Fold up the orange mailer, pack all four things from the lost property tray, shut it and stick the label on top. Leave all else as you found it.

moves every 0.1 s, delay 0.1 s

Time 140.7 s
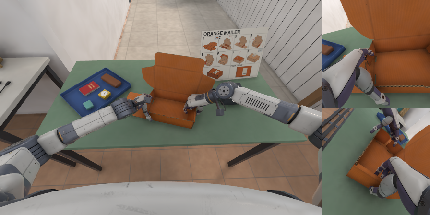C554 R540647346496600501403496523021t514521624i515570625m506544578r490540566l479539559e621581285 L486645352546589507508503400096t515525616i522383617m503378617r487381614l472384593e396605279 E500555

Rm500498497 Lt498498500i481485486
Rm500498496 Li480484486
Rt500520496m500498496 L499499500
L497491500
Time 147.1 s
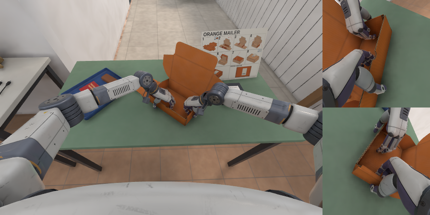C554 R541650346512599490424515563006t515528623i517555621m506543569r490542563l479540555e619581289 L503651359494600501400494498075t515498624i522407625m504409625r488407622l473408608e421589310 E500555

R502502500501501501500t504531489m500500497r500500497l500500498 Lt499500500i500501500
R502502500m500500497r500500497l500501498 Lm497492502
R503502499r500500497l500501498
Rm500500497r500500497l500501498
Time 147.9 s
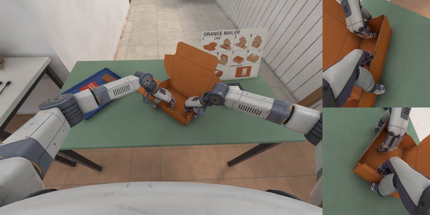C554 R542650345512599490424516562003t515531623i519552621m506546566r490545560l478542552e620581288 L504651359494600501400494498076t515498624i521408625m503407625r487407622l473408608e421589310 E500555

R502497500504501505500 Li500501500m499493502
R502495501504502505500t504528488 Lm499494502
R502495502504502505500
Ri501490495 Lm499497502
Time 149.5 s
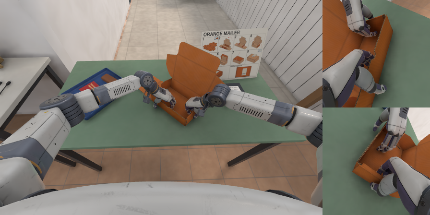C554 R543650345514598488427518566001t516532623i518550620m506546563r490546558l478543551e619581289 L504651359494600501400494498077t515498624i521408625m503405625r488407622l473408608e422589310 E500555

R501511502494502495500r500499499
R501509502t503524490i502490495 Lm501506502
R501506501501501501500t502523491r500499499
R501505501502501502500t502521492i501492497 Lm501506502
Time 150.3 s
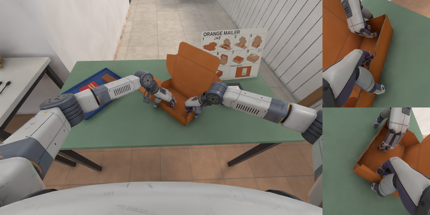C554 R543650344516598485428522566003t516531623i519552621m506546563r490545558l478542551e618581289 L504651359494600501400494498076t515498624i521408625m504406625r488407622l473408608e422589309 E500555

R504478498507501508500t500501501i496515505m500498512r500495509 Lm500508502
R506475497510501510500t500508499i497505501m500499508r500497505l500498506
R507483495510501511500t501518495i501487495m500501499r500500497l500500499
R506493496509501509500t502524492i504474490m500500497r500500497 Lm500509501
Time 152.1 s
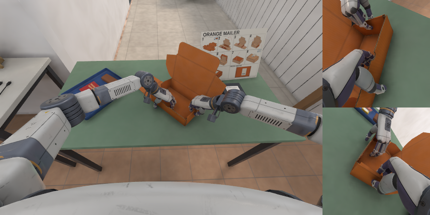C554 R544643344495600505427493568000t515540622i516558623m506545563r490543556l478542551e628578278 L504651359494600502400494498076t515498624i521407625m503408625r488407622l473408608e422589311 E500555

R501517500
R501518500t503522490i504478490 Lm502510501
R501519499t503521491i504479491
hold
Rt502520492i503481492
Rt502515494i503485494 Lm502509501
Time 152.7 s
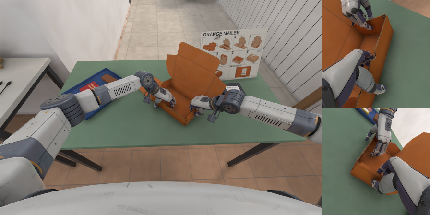C554 R544643344495600505427493568000t515540622i516557623m506545562r490543556l478542551e628578278 L504651359494600502400494498076t515498624i521407625m504408625r487407622l473408608e422589310 E500555

Rt502512496i502488496
Rt501507498i501494498
Rt500501500i500499500m500500501
Rt500499499i500502500
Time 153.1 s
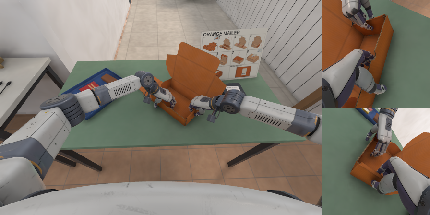C554 R544643344496600505427493568000t515537623i516557623m506546560r490543556l478542551e628578278 L504651359494600502400494497076t515498624i521407625m504408625r488407622l473408608e422589310 E500555

R502517498t500499499i500503500
Lm501509501
R503516497m500500502
Rt500499500i500502500 Lm500509501
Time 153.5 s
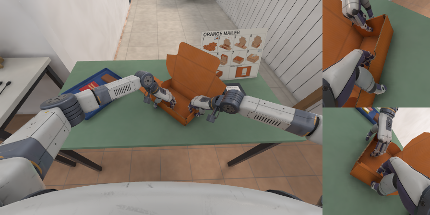C554 R544643344496600505427493568004t515535622i516562624m506546559r490543556l478542551e628578278 L504651359494600501400494498075t515498624i521407625m505408625r488407622l473408608e422589310 E500555

Rm500499503
Rt500491501i499507501m500499505r500499502l500499503 Li500501500
Rt500488501i499509501m500497511r500498506 Lm500508502
Rt500491501i499509501m500499514l501498506 Lm500507502
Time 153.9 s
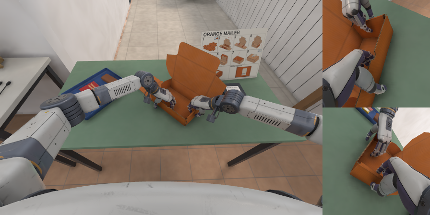C554 R544643344496600505427493568015t515527623i515570625m507545560r490541559l478541553e628578278 L504651359494600501400494498075t515498624i521407625m504409625r488407622l473408608e422589310 E500555

Rt500497501i500506501m499500519l500499504
Ri500504501m499501518r500500502l500500503
Ri500501500m499502518r500500502l500500502
Rm500504517r500500502 Lm501506501
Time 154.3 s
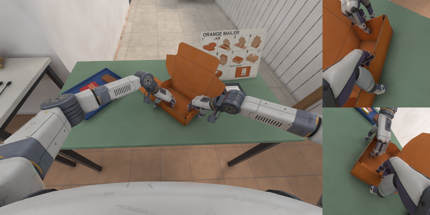C554 R544643344495600507427492568019t515524624i515577626m506541568r490541563l478540558e628578277 L504651360493600502400493498075t515498624i521408625m504409625r488407622l473408608e422589311 E500555

R501520500i500498499m500505517r500500502
Rt500499500i500497500r500500502l501500501
Ri500497500m498506516 Lm501505502
Ri500497500m498507516
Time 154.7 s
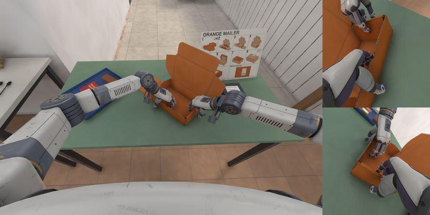C554 R544642344495600507427491568019t515524624i515575625m507540571r490540566l479540559e629578277 L504651360493600502400493497075t515498624i521408625m503409625r488407622l473408608e422589311 E500555

Ri500497500m498508516l500499501
Ri500497500m499508516 Lm502505501
Ri500497500m499509516 Lm502504501
Ri500496500
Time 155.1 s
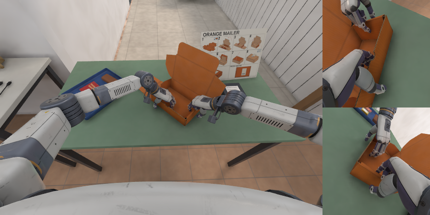C554 R544642344495600508427491568019t515523624i515574626m506542573r490540566l479539560e629578277 L504651360493600502400493497075t515498624i521408625m504408625r488407622l473408608e422589311 E500555

Rm500509515
hold
Ri500497499
Lm502504502
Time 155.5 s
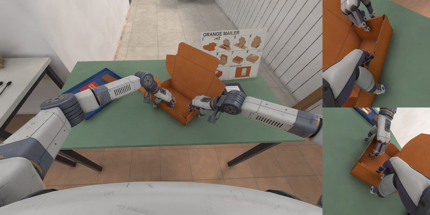C554 R544642344495600508427491568019t515523624i515572626m508544574r490540566l479539560e629578277 L504651360493600502400493497075t515498624i521408625m504408625r487407622l473408608e422589311 E500555

hold
Rm498506514 Lm502503502
R501519501t500501500i500497500m498501505
R500513501494501497500t500507499i501492499m499500500r500500499l500501498
R500508502493500496500t501514497i502486497m499501498r500500497l501500497 Lm501503502
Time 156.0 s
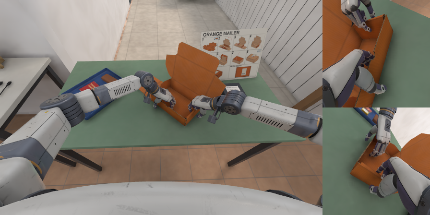C554 R544642344496600506427492568016t515525624i515569625m506544572r490540566l479539559e628578277 L504651359493600502400493497075t515498624i521408625m505408625r487407622l473408608e422589310 E500555

R499501501493500496500t501517495i502483495m500500498l501500497
R499497501495500497500i502487496m500500497r500500497l501500497
R499498501496500497500t501507498i502489496m500500497r500500497
Rt502512495i503483493l500500498 Lm499502502
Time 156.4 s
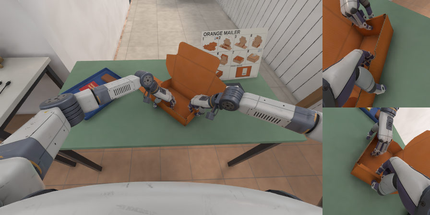C554 R544642343500600500427500569000t516538621i516561623m506545567r491540562l479539556e627577279 L504651359494600501400494498075t515498624i521408625m505409625r488407622l473408608e421589310 E500555

R499500502498500498500t502515493i503480491m500500497r500500497l500500498
R499501502498500498500t502520492i504476490m500500497l500501498
R499501502498500498500m500500497r499501497l500501498 Lm499501502
R499501502498500498500t502521492l500501498
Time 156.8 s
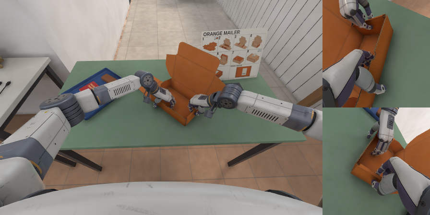C554 R544642343503600498427504569000t516539621i516558623m506545564r490541558l479540553e626578281 L504651359494600501400494498075t515498624i521408625m505409625r488407622l473408608e421589310 E500555

Rt502522491i504477490 Lm499501502
R500502502t502520492i504479491r500501499l500501499
Rt502517493i503481493r500501499 Lm499500502
Rt503522490i504477489r500501499l500501499
Rt503523489i505476488r500501499 Lm499500502
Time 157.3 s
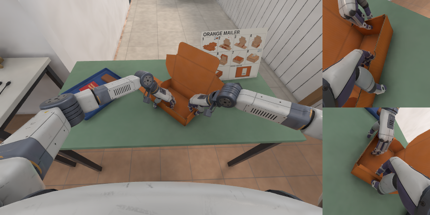C554 R544641343504600497427505569000t516539622i516557624m506545563r490543556l478542551e626577282 L504651359494600501400494498075t515498624i521408625m504408625r488407622l473408608e422589310 E500555

Rt503525488i505474487m500501500r500501499
Ri505474488 Lm498500502
Lm498499502
R500502502
R500501502
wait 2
R500506502 Lm499498502
R500511501
R500516501
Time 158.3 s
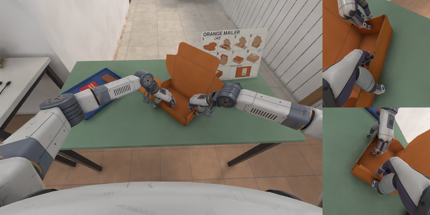C554 R544642344504600497427504569000t516539622i516557624m507545563r490543556l478542551e625578282 L504651359493600501400493498075t515498624i521408625m504408625r488407622l473408608e422589310 E500555

R500519501
R501520501
Lm500499503
hold
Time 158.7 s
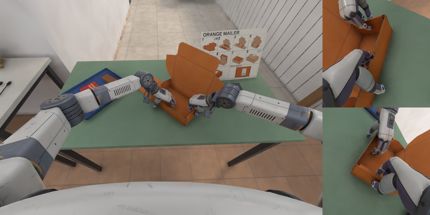C554 R544643345503600498427503569000t516538622i516555623m507545563r490543556l478542551e625579282 L504651359493600501400493498075t515498624i521408625m503408625r488407622l473408608e422589311 E500555

hold
Lm501498502
R501517500t503525489i505477489
R501518500t503523490i504479490
Rt503522491i504480491
R501518500t502521492i503481492
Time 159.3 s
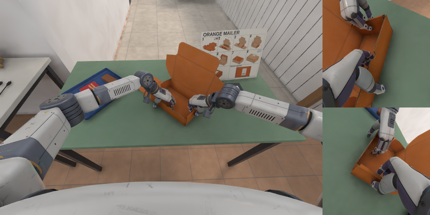C554 R543643344503600498427504569000t516537623i516555623m507545562r490543556l478542551e625579282 L504651359494600501400494498075t515498624i521408625m504408626r488407622l473408608e422589310 E500555

Ri503482492
R502516500t502521492
Rt502520492i497484492
Rt501520493i494486494 Lm500498501
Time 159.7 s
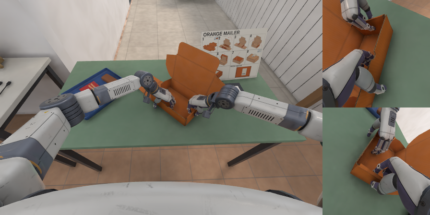C554 R544644345504600498428504569000t516536623i522554624m507546560r490543556l478542551e625579282 L504651359494600501400494498075t515498624i521408625m504407626r487407622l473408608e422589310 E500555

hold
Ri502485494 Lm500499501
Rt501510497i501493497m500500501
Rt501500500i501500500
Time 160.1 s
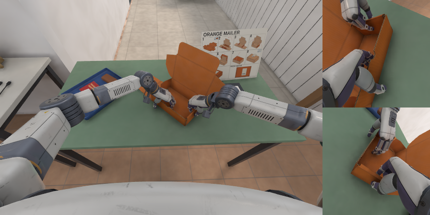C554 R543644344504600498427504569000t515535623i517554624m506546560r490543556l478542551e625579283 L504651359493600501400494498076t515498624i521408625m504407625r488407622l473408608e422589310 E500555

Ri500501500 Li500499500
Rt500501499m500500501 Lm500500502
Rt500502499
Rm500500502
Rm500500503r500500501l500500501 Li500499501
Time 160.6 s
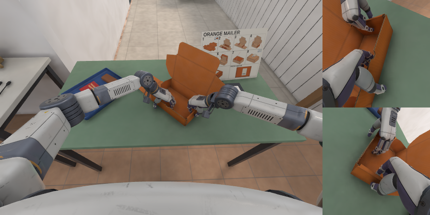C554 R543644344504600498427505568003t515532624i517555624m506546559r490543556l478542551e625579282 L504651359494600501400494498076t515498624i521408625m504407625r488407622l473408608e422589310 E500555

R504511498i500501500m500500504
R504507498i500502500
R503502498t500501499i500503500m500499504 Lm499501502
R503498499i500501500m500499504
R502495500t500496500i500503500m500499504 Li500498499
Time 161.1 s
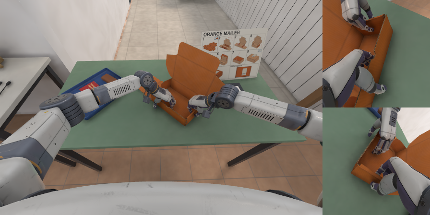C554 R544644344505600497427505569003t515534623i517558624m507546561r490543557l478542552e625579282 L504651359494600501400494498075t515498624i521409626m504407625r488407622l473408608e422589310 E500555

R501496501
R500497502t500493501i499506500m500500503r500499502l500499501
R500498502i499507501r500498504l501497503
Rt500493501i499509501m500499506l501499503 Li500501500
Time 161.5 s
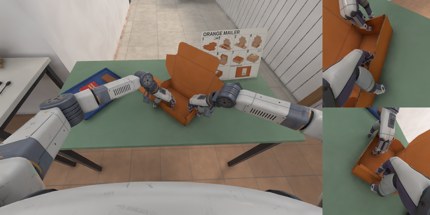C554 R544642343504600497427505569011t515528623i516564624m507545566r490542558l478541552e625578282 L504651359494600501400494498076t515498624i521407625m504408625r488407622l473408608e421589310 E500555

R500499502m500500504l500500502
R500499502m500500502r500500502l500500502 Lm499499502
Rt500498500i500502500m500500502r500500502
Rr500500502l500500502
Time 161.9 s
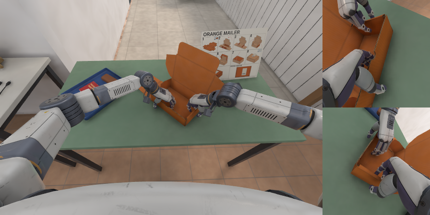C554 R544641343504600497427505569020t515523624i515571625m507545570r490541562l478540556e626578282 L504651359494600501400494498075t515498624i521408625m504408625r488407622l473408608e421589310 E500555

Rm500499504r500500502
Rr500500502l501500502
Rr500500502l501500502 Lm499498502
Rt500502500i500499500r500500502l501499502 L496507499
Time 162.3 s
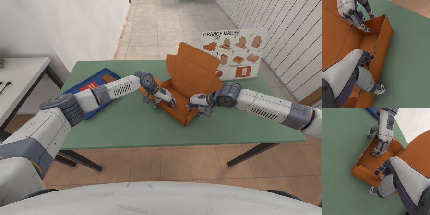C554 R544641343504600497427505569021t515522624i515572625m507544574r490541565l479540558e626578282 L504651359494600501400494498075t515498624i521408625m504408625r488407622l473408608e421589310 E500555

Rt501509499i501492499m500500498r499500500l500499500 L496496499e499491505
Rt500504500i500496500m499500500r500500501l500499501e501497501 L497485500
R500501501t500503500i500497500 L498475500
Rt499502501i499498501m500500501 L500465500m500501499
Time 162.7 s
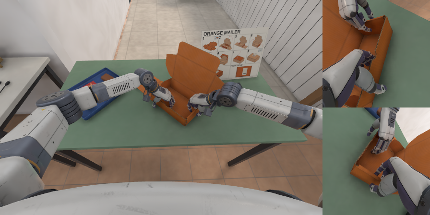C554 R544641343504600497427505569014t515527624i516568625m506543574r490540566l479539560e626576281 L503646358491600500400491498076t515498624i521408625m503406627r487407622l473408608e420585310 E500555

R500501499 L500461499m501501498
Rt500504500i500496500 L500458500m501501499
Ri500496500 L500457501
Rt501507498i501493498r500500499l500501499 L500465500
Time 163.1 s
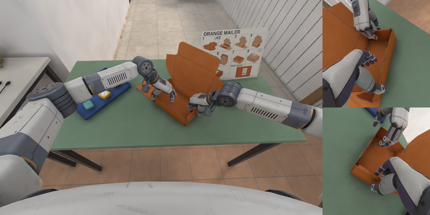C554 R544641343504600497427505569008t515531624i515564626m506543574r490540566l479539560e626577281 L502631358490599500401490498076t515498624i521408625m504407626r487407622l473408608e418578312 E500555

Rt500502500i500497500r500499500l500501500 L500479500
Rt500506498i501493498m500500499r500500499l500500499
Rt501513496i502487496m500500497r500500497l501500497
Rt500498500i500501500m500500501r500500501l501500500
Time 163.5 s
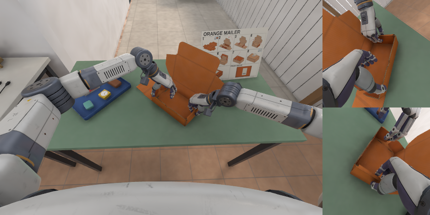C554 R544641343504600497427505569000t516536623i516557624m506544573r490540564l479539558e626577281 L502625358490599500401490498076t515498624i521408625m504407626r487407622l473408608e417576313 E500555

Rt500505499i500496499m499500500r499500500
Rt501513495i502488495m500500497r500501498l500501499
R500501500t502519493i503481492m500500497r500500497l500500497
Ri503483493m500500497r500500497l501500497
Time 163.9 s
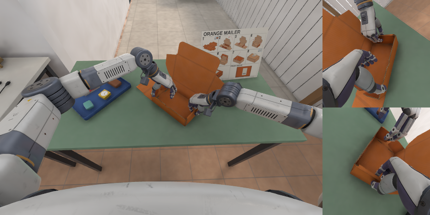C554 R544641343504600497427505569000t516537623i516556624m506544571r490540563l479540556e625577281 L502625358490599500401490498076t515498624i521408625m504407626r487407622l473408608e417576313 E500555

Rt502517493m500500497r500500497l501501498
Rt502518493m500500497l501501498
Rm500500497r500500497l500500498
Rm500500497r500501497l500500498
hold
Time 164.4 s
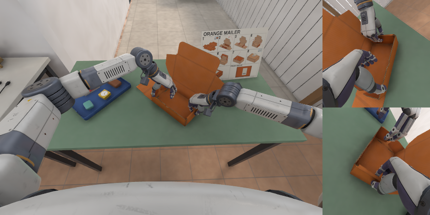C554 R544641343504600497427505569000t516537623i516556624m506544567r490540559l479540554e625577281 L502625358490599500401490498076t515498624i521408625m504407626r487407622l473408608e417576313 E500555

Rm500500497r500501498l500501498
hold
hold
Rm500501499r499501499l500501499
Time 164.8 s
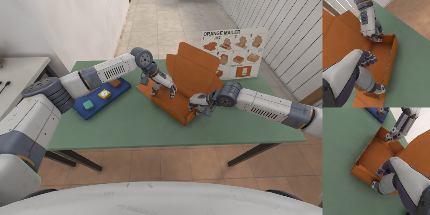C554 R544641343504600497427505569000t516537623i516556624m506544564r490541557l478541552e625577281 L502625358490599500401490498076t515498624i521408625m504407626r487407622l473408608e417576313 E500555

hold
R500500499
hold
R499500499
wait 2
R503500497500492500500 L486500491500493498500t500501500i500499500l500499500e478498492
R506500494500485500500 L472499483499487496500t500502500m500499500r500499500
R506500493500482500500 L461498477498483494500l500498499
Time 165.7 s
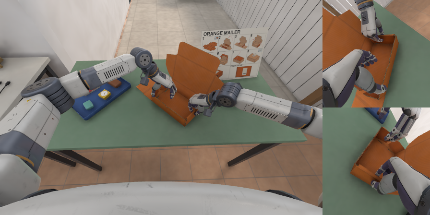C554 R544641342504600497423505564000t516537623i516556624m506545563r490542556l478542551e626576280 L499625356491600499401491493076t515499624i521407625m504407626r487407622l473407608e410575310 E500555

R503500495500481500500 L461498476497482493500t500502500i500499500m500498500r500498500l500497499
R500500498500481500500 L461499477497482494500
R498500501500481500500 L462499478497482494500t500501500i500498500l499498499
R494500503499481500500 L462499477498482494500t500501500r500499500
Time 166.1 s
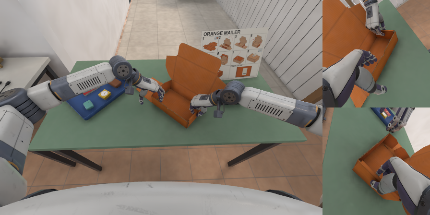C554 R545641341505600498410505544000t518537623i516556624m506545563r490542556l478542551e626575282 L485625347500600495405499470080t515501624i521406625m504406626r487405622l473404607e391577297 E500555

R491500505499480500500t498518493r500501499 L461499477498482494500t500501500m500499500r500499500l500499499
R488500506500481500500 L461499478498483494500r500499500
R486500508500482500500 L461499480497484495500
R485500509500483500500t495517493i503482492 L460501487498487495500
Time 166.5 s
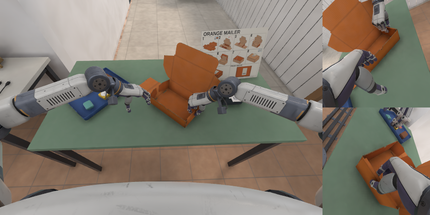C554 R542641343505600499402505520000t520537623i516556624m506545563r490543556l478542551e621576288 L471624338510599494415505448082t515502624i521405625m504405626r487404622l473407608e376575281 E500555

R485500509500485500500 L459503496498490496500
R489500506500490500500 L457506508499494496500e483487474
R495500503 L456507517499498497500
L455507521499500497500
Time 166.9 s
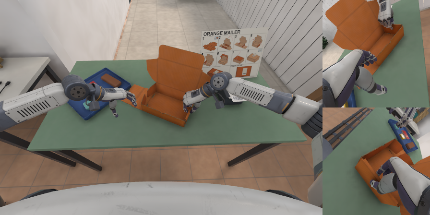C554 R537641345505600500400505503000t519537623i516556624m506545563r490543555l478542551e616578292 L455625338516599494422509438082t515502624i521405625m504405626r487404622l473407608e369570270 E500555

L458507521
Rt494517493 L471505514500500498500
hold
hold
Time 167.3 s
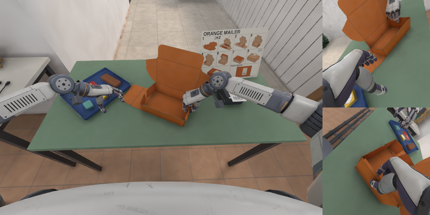C554 R537641345505600500400505503000t519537623i516556624m506545563r490543555l478542551e616578292 L441627344519598493422511438082t515502624i521405625m504405626r487404622l473407608e368570267 E500555

hold
R502500501500493500500t495521491i504478490e497497504
R503500501500486500500t496525488i505474486
R503500502500481500500
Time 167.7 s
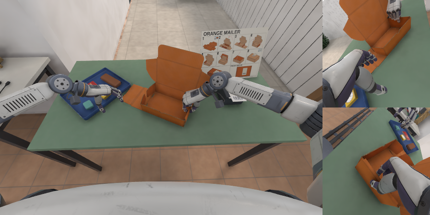C554 R537641346505600500400505498000t519537623i516556624m506545563r490543555l478542551e615577293 L441627344519598493422511438082t515502624i521405625m504405626r487404622l473407608e368570267 E500555

R502500501500480500500t495526488
R501500501500480500500i505474486
R499500500500482500500
R499500500499488500500
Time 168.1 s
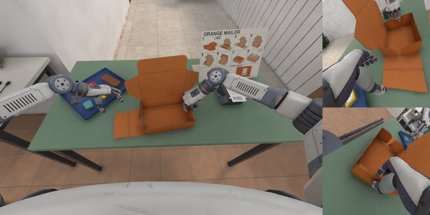C554 R538641346504600502404505472000t513538623i517555624m506545563r490543555l478542551e611578297 L441628344519598493422511438082t515502624i521405625m504405626r487404622l473407608e368570267 E500555

R499500500t504525488
hold
hold
Rt508525488i504476487
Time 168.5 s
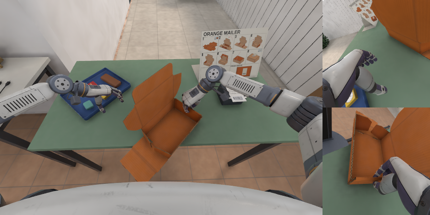C554 R538641346504600501406505465000t509538622i517554624m506545563r490543555l478542551e610579298 L441628344519598493422511438082t515502624i521405625m504405626r487404622l473407608e368570267 E500555

R500500500501501499500
R500500500501504499500
R501500500500508500500t509525488
R501500500500511500500
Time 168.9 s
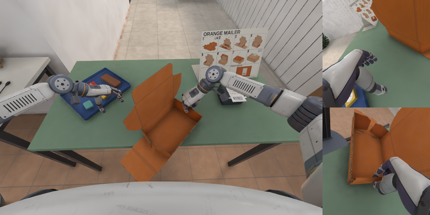C554 R538641346505600501405505470000t510539622i518554624m506545563r490543555l478542551e611579297 L441628344519598493422511438082t515502624i521405625m504405626r487404622l473407608e368570267 E500555

R501500500500513500500
R501500500500514500500
R501500500500515500500t511525488i503477488e509497493
R501500500500516500500
